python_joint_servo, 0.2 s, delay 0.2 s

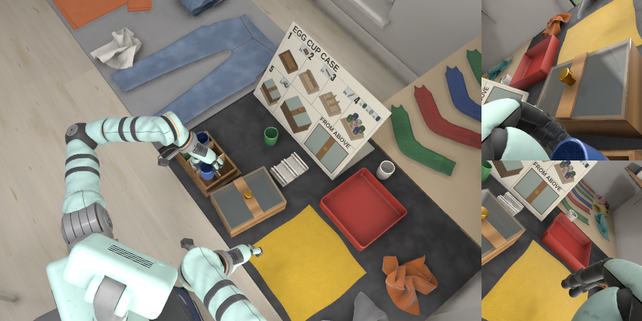R joints 150 45 -96 129 -118 90 -90, 405 9 198, 0 0 -100, 100 0 0, 81, tips 13 -10 103, 18 89 104, 3 90 105. L joints 19 77 16 126 114 -89 26, 457 312 114, 0 0 -100, -77 64 0, 39, tips 13 -11 105, 18 -62 106, 3 -63 105. Torso joints 118. Base. Camera 312 -190 1228, 20 39 -90, 89 -46 0
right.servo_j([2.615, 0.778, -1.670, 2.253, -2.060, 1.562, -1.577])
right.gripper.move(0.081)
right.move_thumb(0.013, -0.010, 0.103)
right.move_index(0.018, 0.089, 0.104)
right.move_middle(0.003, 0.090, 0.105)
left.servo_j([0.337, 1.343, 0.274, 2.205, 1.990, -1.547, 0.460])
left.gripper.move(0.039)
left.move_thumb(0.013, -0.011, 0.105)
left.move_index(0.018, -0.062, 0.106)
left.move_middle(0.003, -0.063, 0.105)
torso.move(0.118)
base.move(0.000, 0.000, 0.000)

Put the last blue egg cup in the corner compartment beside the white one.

left.servo_j([0.326, 1.322, 0.261, 2.209, 1.959, -1.537, 0.449])
left.gripper.move(0.024)
left.move_thumb(0.014, -0.025, 0.103)
left.move_index(0.018, -0.051, 0.104)
left.move_middle(0.003, -0.057, 0.104)
